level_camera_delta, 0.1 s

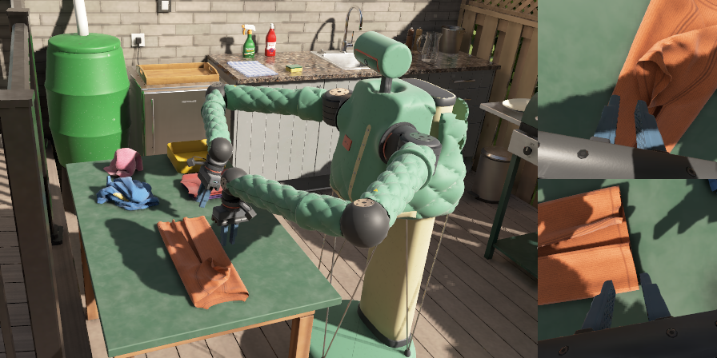R -184 972 1782, -31 94 -14, -41 0 91, 33. L -68 963 1515, -7 100 -4, -84 -8 -53, 21. Base. Camera 1856, 3 44 90, 100 -7 0

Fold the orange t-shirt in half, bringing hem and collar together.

R500501498 L467496511504516499500 B500500500
